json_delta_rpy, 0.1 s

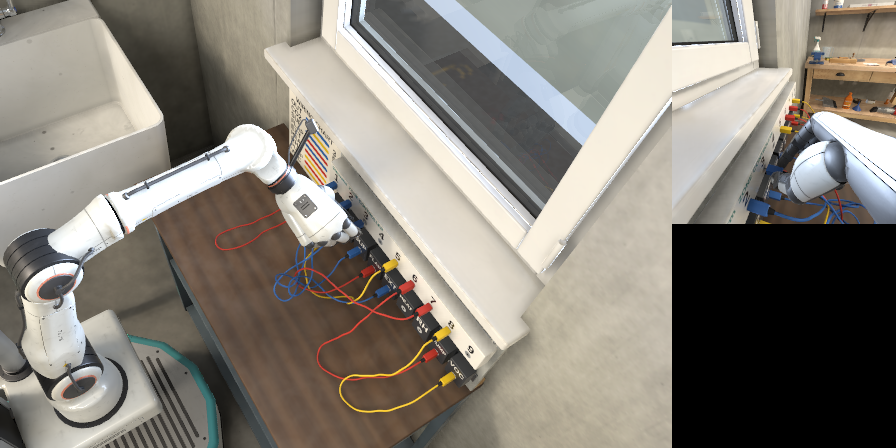R 700 -108 195, 56 -4 -83, -6 -100 0, 0, tips 24 52 176, 23 82 177, 9 64 88, -15 61 79, -31 59 72. Base. Camera 226 -631 1248, 35 43 -83, 83 -56 7

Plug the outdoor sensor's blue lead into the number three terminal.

{"arm": {"thumb": {"thumb_x": -0.6, "thumb_y": -6.6, "thumb_z": 2.1}, "index": {"index_x": -0.4, "index_y": 6.1, "index_z": 2.0}}}
